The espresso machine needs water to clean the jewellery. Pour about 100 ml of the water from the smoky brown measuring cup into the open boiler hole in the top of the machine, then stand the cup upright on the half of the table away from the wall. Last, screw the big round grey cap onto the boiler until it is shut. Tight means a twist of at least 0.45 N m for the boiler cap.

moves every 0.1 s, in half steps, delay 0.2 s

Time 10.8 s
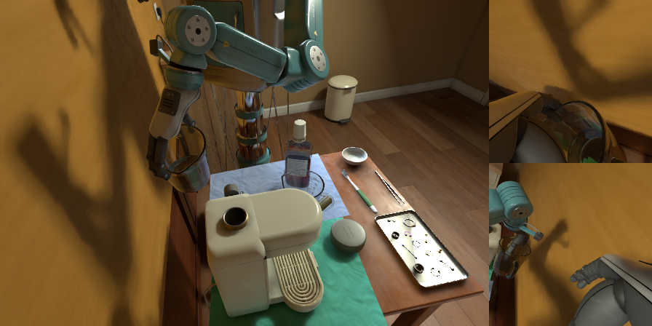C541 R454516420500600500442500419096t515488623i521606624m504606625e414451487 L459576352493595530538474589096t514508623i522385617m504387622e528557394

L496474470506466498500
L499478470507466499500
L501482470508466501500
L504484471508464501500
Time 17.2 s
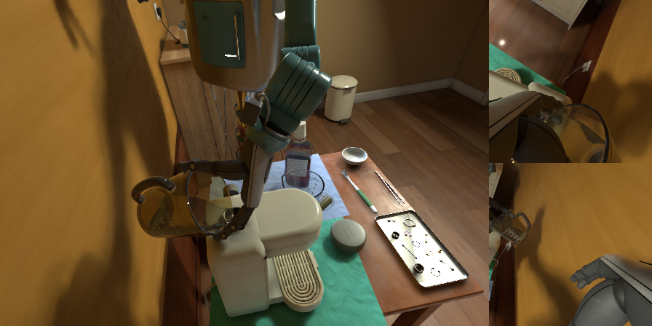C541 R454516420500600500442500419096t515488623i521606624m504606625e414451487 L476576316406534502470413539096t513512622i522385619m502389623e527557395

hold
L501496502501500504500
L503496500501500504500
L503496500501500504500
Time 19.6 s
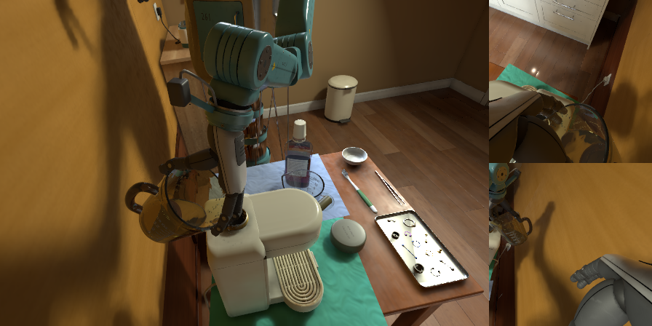C541 R454516420500600500442500419096t515488623i521606624m504606625e414451487 L472574316421562502444428541096t514512622i522385619m503389623e521550391

hold
hold
hold
hold
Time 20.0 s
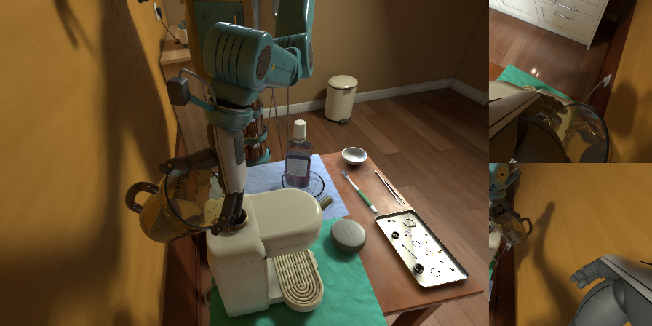C541 R454516420500600500442500419096t515488623i521606624m504606625e414451487 L472574316421562502444428541096t514512622i522385619m503389623e521550391

hold
hold
hold
hold
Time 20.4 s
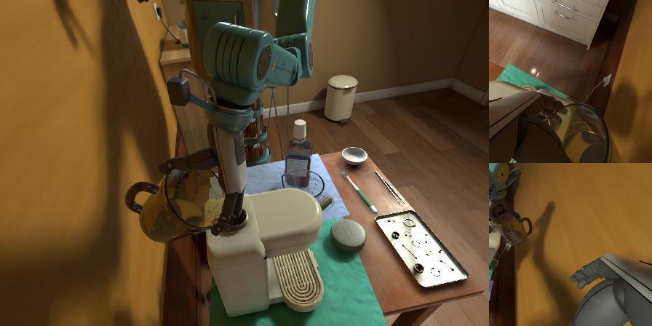C541 R454516420500600500442500419096t515488623i521606624m504606625e414451487 L472574316421562502444428541096t514512622i522385619m503389623e521550391

hold
hold
hold
hold
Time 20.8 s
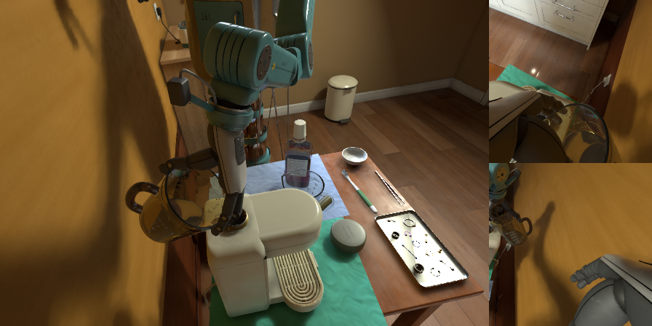C541 R454516420500600500442500419096t515488623i521606624m504606625e414451487 L472574316421562502444428541096t514512622i522385619m503389623e521550391

hold
Lt502449502
hold
hold
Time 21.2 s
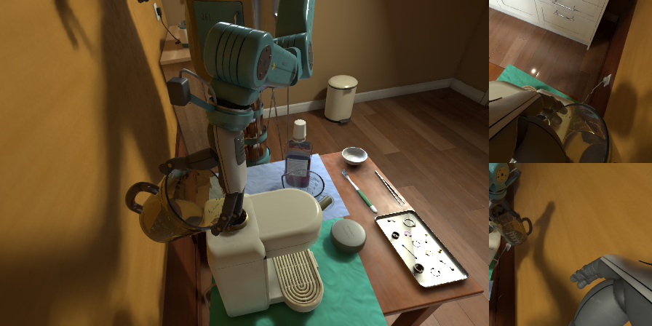C541 R454516420500600500442500419096t515488623i521606624m504606625e414451487 L472574316421562502444428541096t514512622i522385619m503389623e521550391

hold
hold
hold
hold
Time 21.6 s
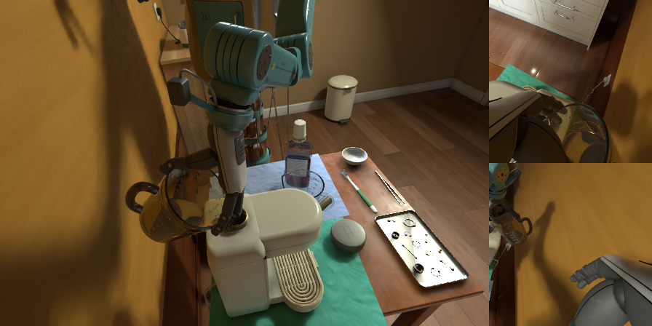C541 R454516420500600500442500419096t515488623i521606624m504606625e414451487 L472574316421562502444428541096t513512622i522385619m503389623e521550391

hold
hold
hold
hold
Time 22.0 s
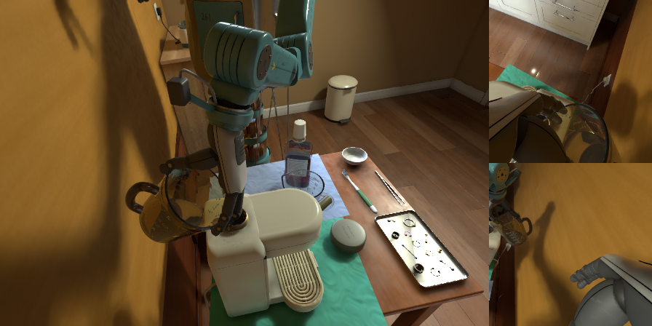C541 R454516420500600500442500419096t515488623i521606624m504606625e414451487 L472574316421562502444428541096t513511622i522385619m503389623e521550391

hold
hold
hold
hold
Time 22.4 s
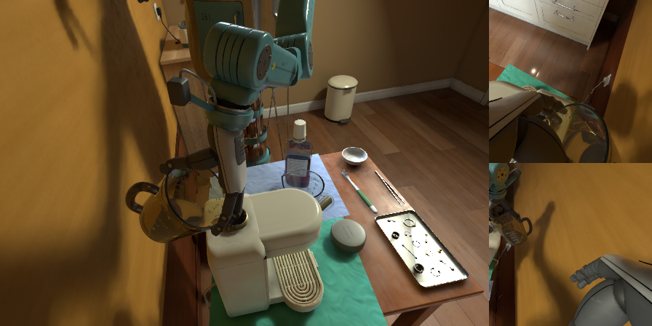C541 R454516420500600500442500419096t515488623i521606624m504606625e414451487 L472574316421562502444428541096t513511622i522385619m503389623e521550391

hold
hold
hold
hold
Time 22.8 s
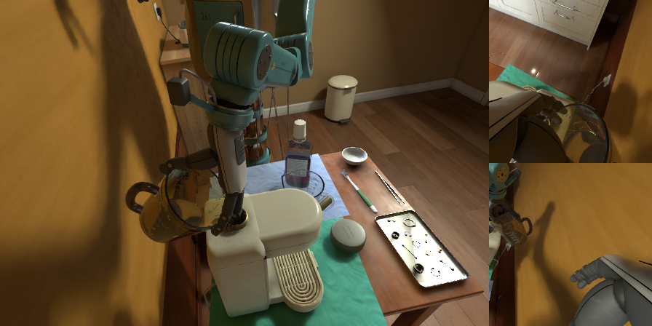C541 R454516420500600500442500419096t515488623i521606624m504606625e414451487 L472574316421562502444428541096t513511622i522385619m503389623e521550391

L507488499497506497500
L516478497496512493500
L525466495494518487500
L529458494490524482500
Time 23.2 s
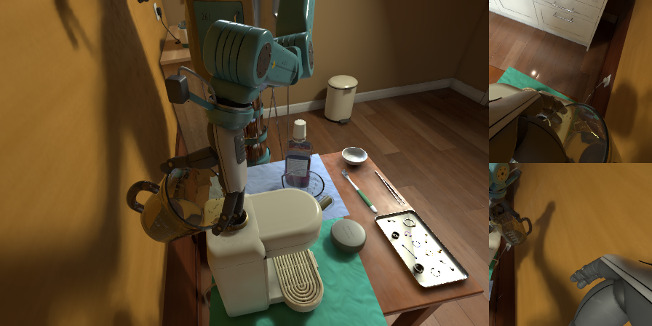C541 R454516420500600500442500419096t515488623i521606624m504606625e414451487 L473573316423563503444430543096t513511622i522385619m502389623e521550391

L532454494491528479500
L532454494491528479500
L532454494491528479500
L530454496491528479500
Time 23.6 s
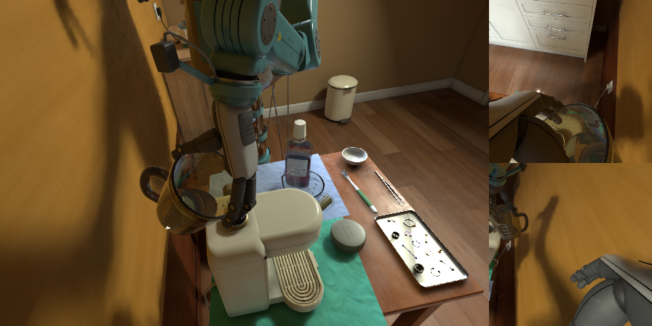C541 R454516420500600500442500419096t515488623i521606624m504606625e414451487 L480565315436576512444442559096t513511622i522385619m503389623e524542386

L530454496491528479500
L530454496491528479500
L530454493491528479500
L530456496492528481500e521468491
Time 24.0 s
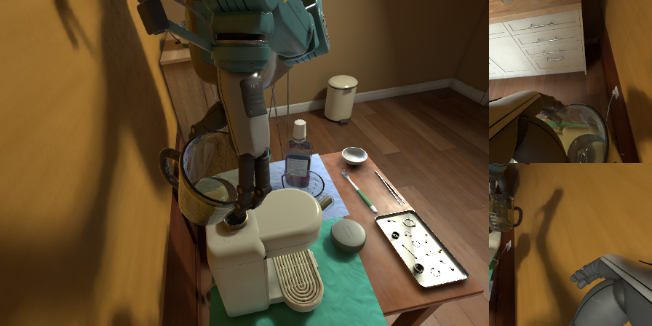C541 R454516420500600500442500419096t515488623i521606624m504606625e414451487 L486557314450585517448455573096t513512622i522385619m503389623e526538384

L533458496492528481500
L536460496489528481500
L541468500490528482500
L548480502489530483500
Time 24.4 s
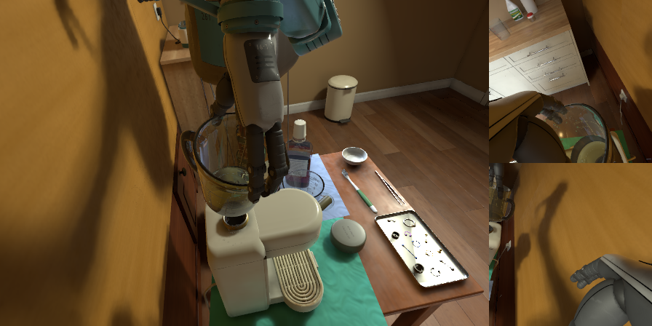C541 R454516420500600500442500419096t515488623i521606624m504606625e414451487 L494548313470593519460469586096t513512622i522385619m503389624e530530382

L557492502490530485500
L565502503490532488500
L576516507491532489500
L583528509491534492500
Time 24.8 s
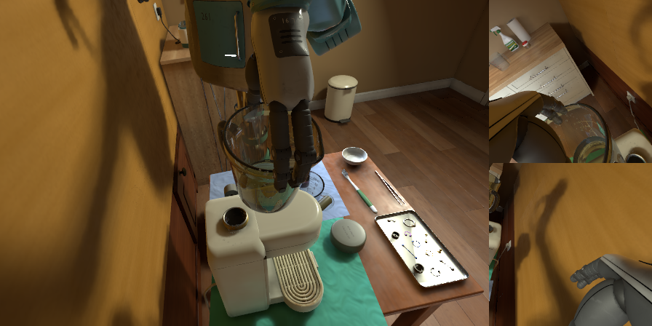C541 R454516420500600500442500419096t515488623i521606624m504606625e414451487 L504547313483597517475479595096t514512622i522385619m503389624e537532382

L590540511491534495500
L593548511492532496500
L594552513493530498500
L593552511493530498500
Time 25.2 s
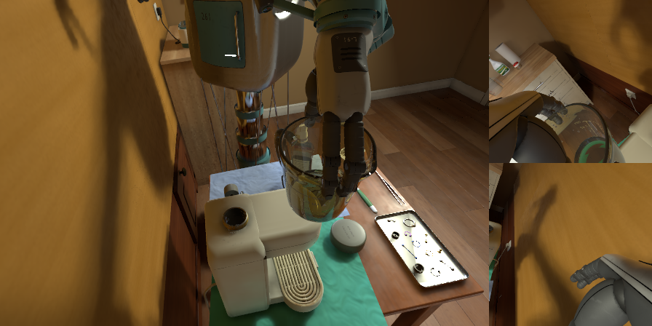C541 R454516420500600500442500419096t515488623i521606624m504606625e414451487 L522554315492599513498487599096t514512622i522385619m503389624e554539386

L593550511493532498500
L593550511493530498500
L594552513492530496500
L591554513492530496500
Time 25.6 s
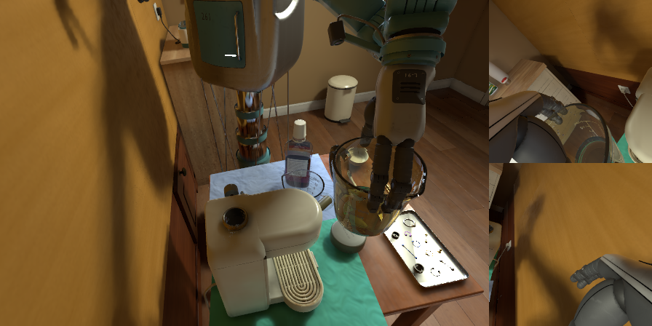C541 R454516420500600500442500419096t515488623i521606624m504606625e414451487 L542566317496600508521493597096t514513622i522386619m503389624e573544397

L586560512493528498500
L577568511496526498500
L563582510497520497500
L549590509499514498500
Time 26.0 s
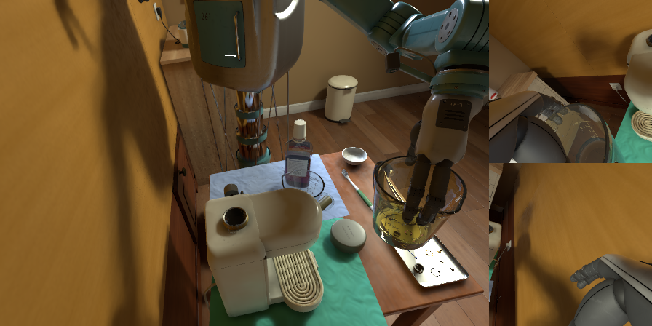C541 R454516420500600500442500419096t515488623i521606624m504606625e414451487 L561579319498600503541498591096t514513622i522386619m503390624e582547406

L529598507501508502500
L514602504
L503604503504500502500i499535508m501523502
L500602503504500502500
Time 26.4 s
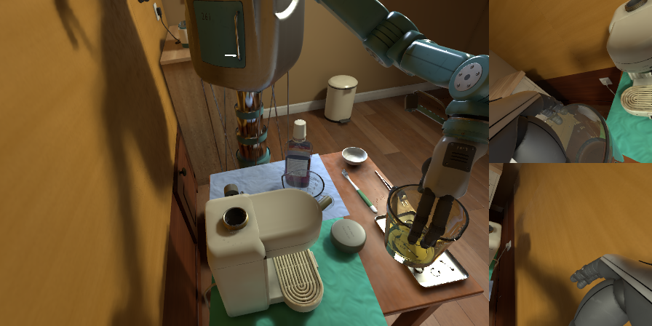C541 R454516420500600500442500419096t515488623i521606624m504606625e414451487 L570600320498600503549499587096t514513622i522386619m503390624e582552410

L498590501
L500574500501498502500
L500556500
L498540501
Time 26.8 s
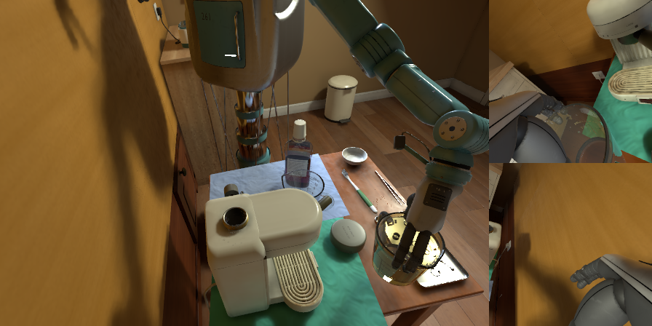C541 R454516420500600500442500419096t515488623i521606624m504606625e414451487 L570621321496600505549497587096t514513622i523386619m503389624e574556406

L500524500
L500510500
hold
hold
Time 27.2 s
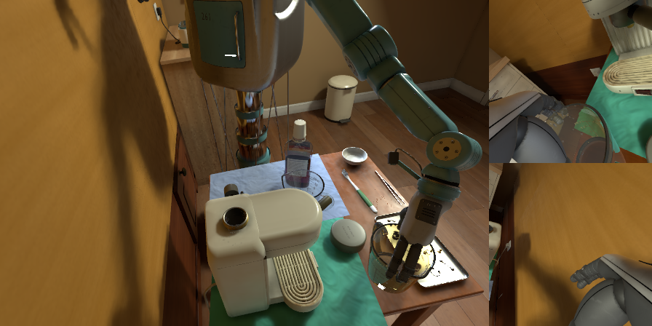C541 R454516420500600500442500419096t515488623i521606624m504606625e414451487 L570629321495600506549497587096t514513622i523386619m503390624e567556402

hold
hold
hold
hold
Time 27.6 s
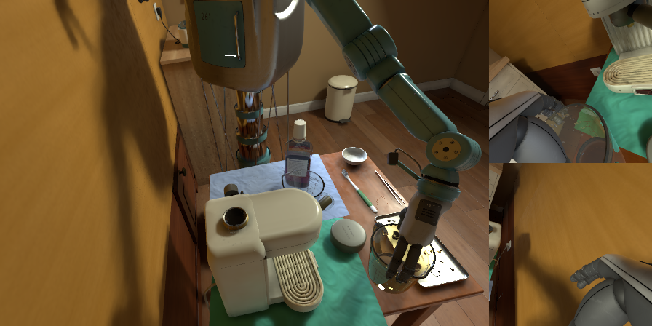C541 R454516420500600500442500419096t515488623i521606624m504606625e414451487 L570629321496600505549497587096t514513622i523386619m503390624e567555401

hold
L500502500499502498500t502458505i499527508m500519502
Lt500484504i500510504m500507501
L500502500500500500500t500500499i500500501m500499500
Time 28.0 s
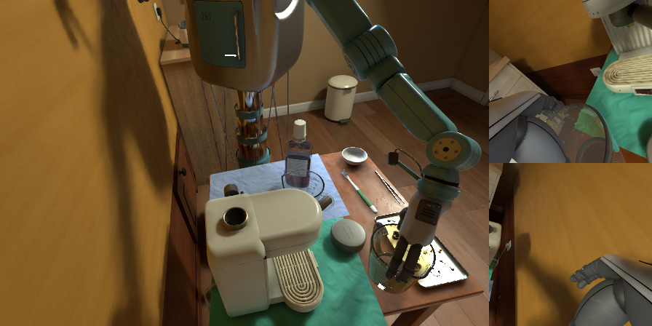C541 R454516420500600500442500419096t515488623i521606624m504606625e414451487 L570629321496600505549497587096t514513622i523386619m503390624e567555401

Lt500500499i500500499m500499499
Lt500500499i500500499m500498498
Lt500501499i500500499m500497498
Lt501503498i500496496m500494496
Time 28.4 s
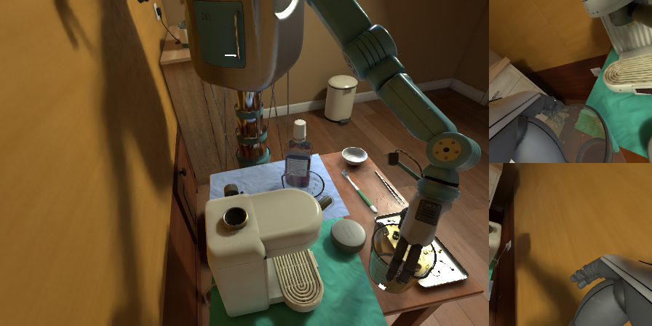C541 R454516420500600500442500419096t515488623i521606624m504606625e414451487 L570630321496600505549498587096t513516620i523383618m503389624e567555401

Lt502511493i499494495m501491493
Lt501512492i499497497m501493494
Lt500508495i499499500m501496497
Lt500501499i499501501
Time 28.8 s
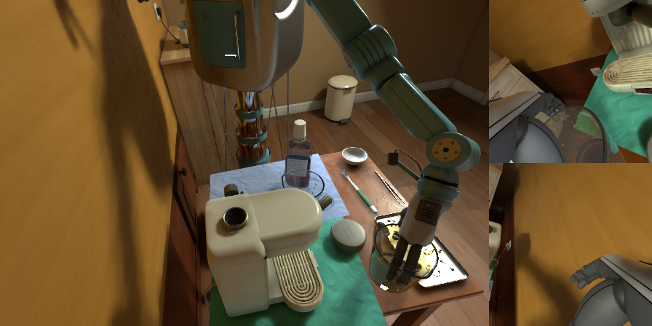C541 R454516420500600500442500419096t515488623i521606624m504606625e414451487 L570630321496600505549498587096t515523617i522379614m504382618e567555401

hold
Lt501500501
Lt501500500
L500498500
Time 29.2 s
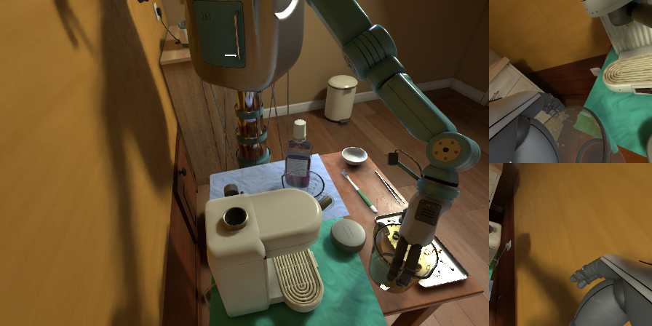C541 R454516420500600500442500419096t515488623i521606624m504606625e414451487 L570630321496600505549497587096t515526615i521380615m504379616e567555401

hold
L500496500
L500480500
L500458500
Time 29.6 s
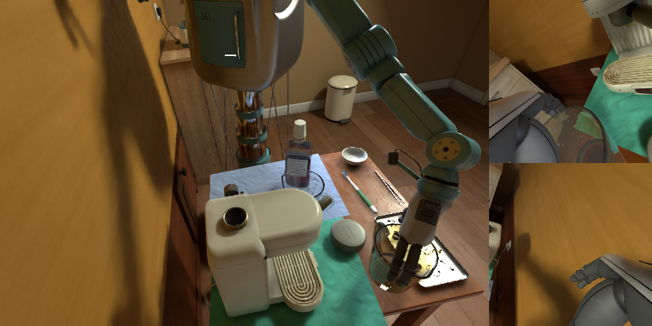C541 R454516420500600500442500419096t515488623i521606624m504606625e414451487 L570629321496600505549497587096t516527614i521380615m504379617e567555401

L495442512499498498500
L485436526496498498500
L475442539496498498500
L463458559495494497500
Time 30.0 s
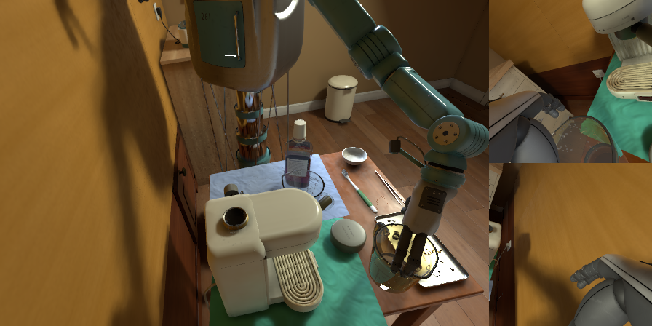C541 R454516420500600500442500419096t515488623i521606624m504606625e414451487 L569620322497600504548498588096t516527614i521380615m504379617e573558407

L450480578495492497500
L446510589496490498500
L450536583499490498500
L463568559500492500500
